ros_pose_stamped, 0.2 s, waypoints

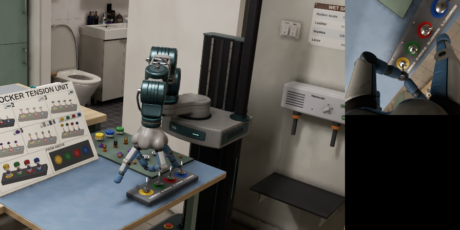R 657 229 85, -1 -1 -100, 26 97 -1, 17, tips 0 -18 128, 110 0 149, 0 18 128, -109 0 150. Base. Camera 1753 1059 722, -78 -54 -31, -59 80 9
pose: {position: {x: 0.6571, y: 0.2290, z: 0.0846}, orientation: {x: -0.130, y: -0.992, z: 0.004, w: 0.005}}
gripper: {position: 0.0169}
thumb: {thumb_x: 0.0000, thumb_y: -0.0175, thumb_z: 0.1279}
index: {index_x: 0.1104, index_y: 0.0000, index_z: 0.1489}
middle: {middle_x: 0.0000, middle_y: 0.0184, middle_z: 0.1276}
ring: {ring_x: -0.1090, ring_y: 0.0000, ring_z: 0.1498}
base: {forward: 0.0000, left: 0.0000, turn_left: 0.000}

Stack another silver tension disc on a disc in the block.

pose: {position: {x: 0.6611, y: 0.2323, z: 0.0724}, orientation: {x: -0.134, y: -0.991, z: 0.000, w: 0.001}}
gripper: {position: 0.0021}
thumb: {thumb_x: 0.0000, thumb_y: -0.0158, thumb_z: 0.1266}
index: {index_x: 0.1100, index_y: 0.0000, index_z: 0.1491}
middle: {middle_x: 0.0000, middle_y: 0.0155, middle_z: 0.1257}
ring: {ring_x: -0.1089, ring_y: 0.0000, ring_z: 0.1498}
base: {forward: 0.0000, left: 0.0000, turn_left: -0.001}
